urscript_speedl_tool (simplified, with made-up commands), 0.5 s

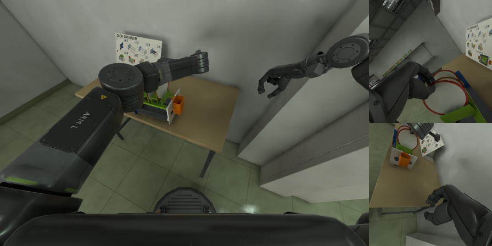R 334 334 397, 0 100 1, -58 -1 82, 20, tips 14 29 125, 24 64 125, 6 64 125, -10 40 66, -22 39 60. L -120 353 547, -52 83 18, 79 55 -27, 1, tips 15 -40 123, 23 -55 124, 6 -55 124, -10 -43 56, -21 -40 53. Base. Head 0 52. Camera 627, 0 81 59, 100 0 0

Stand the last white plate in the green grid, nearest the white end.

right: speedl(in_tool([0.000, 0.000, 0.000, 0.00, 0.00, 0.00]), a=5)
right: rq_move(203)
right: set_thumb([0.000, 0.000, 0.000])
right: set_index([0.000, 0.000, 0.000])
right: set_middle([0.000, 0.000, 0.000])
right: set_ring([0.000, 0.000, 0.000])
right: set_little([0.000, 0.000, 0.000])
left: speedl(in_tool([0.001, 0.030, 0.038, 0.00, 0.00, 0.00]), a=5)
left: rq_move(255)
left: set_thumb([0.000, 0.000, 0.000])
left: set_index([0.000, 0.000, 0.000])
left: set_middle([0.000, 0.000, 0.000])
left: set_ring([0.000, 0.000, 0.000])
left: set_little([0.000, 0.000, 0.000])
set_base([0.000, 0.000, 0.000])
set_head([0.00, 0.00])
